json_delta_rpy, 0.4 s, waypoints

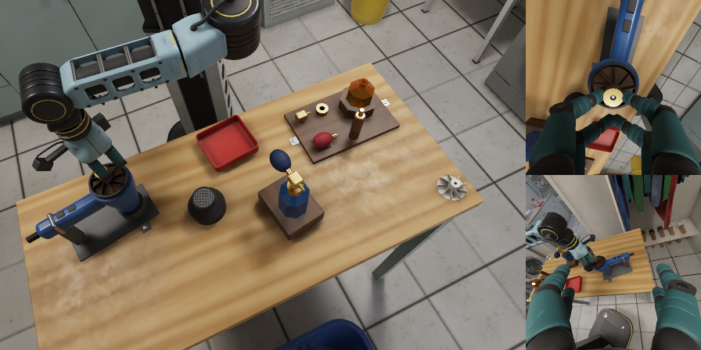R 414 -282 411, 58 56 -60, 44 -83 -34, 112, tips 19 -66 131, 19 66 131, -19 66 131, -19 -66 131. L 501 -5 191, 0 0 -100, -63 -78 -1, 16, tips 18 16 129, 19 -17 130, -19 -4 126, -19 4 126. Base. Camera 833 353 824, -46 -6 -89, -7 100 -4

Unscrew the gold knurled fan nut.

{"right": {"position": {"x": 0.4, "y": 0.4, "z": -0.1}, "rotation": {"roll": -0.1, "pitch": 0.1, "yaw": 0.0}}, "left": {"position": {"x": -1.0, "y": -17.0, "z": 0.6}, "rotation": {"roll": -0.1, "pitch": 0.3, "yaw": 61.1}, "grip": 0.01, "thumb": {"thumb_x": 0.6, "thumb_y": -36.8, "thumb_z": -24.9}, "index": {"index_x": 0.0, "index_y": 50.7, "index_z": -47.0}, "middle": {"middle_x": 0.0, "middle_y": 36.2, "middle_z": -36.3}, "ring": {"ring_x": 0.0, "ring_y": -36.0, "ring_z": -35.6}}, "base": {"forward": 0.1, "left": 0.1, "turn_left": 0.0}}
